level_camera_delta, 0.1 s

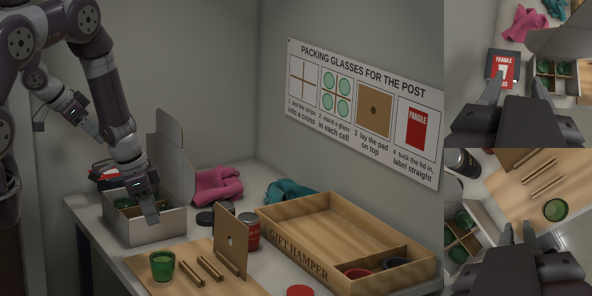R -148 721 1444, 30 95 7, 11 4 -99, 22. L -311 632 1732, 60 75 26, 41 -1 -91, 57. Base. Camera 838, 0 36 93, 100 -1 0

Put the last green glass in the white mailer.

R521506452496512499500 L500500500500500500500 B500500500
